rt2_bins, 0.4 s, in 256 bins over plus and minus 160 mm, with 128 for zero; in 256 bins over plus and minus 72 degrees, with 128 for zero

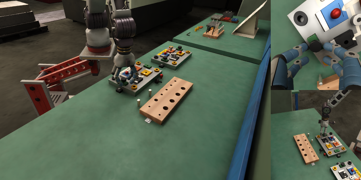R 493 -422 61, 0 1 -100, 91 41 0, 35, tips 18 -26 147, 18 25 146, -18 25 146, -18 -25 146. Base. Camera 553 -1070 503, -1 79 -61, 100 3 2

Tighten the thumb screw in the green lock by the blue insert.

0 135 137 128 128 127 212 185 128 128 128 128 128 128 128 128 128 128 128 128 128 128 128
